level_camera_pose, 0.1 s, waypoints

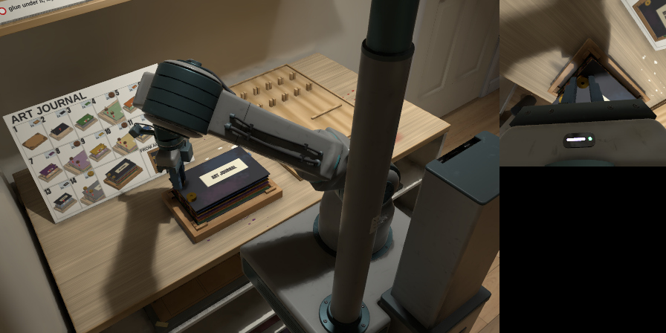R -220 759 820, 0 100 0, 18 0 98, 22. Base. Camera 863, -4 66 75, 100 5 0
R445690455500600500518500598022 B500500500

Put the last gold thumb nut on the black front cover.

R445690455500600500498500600036
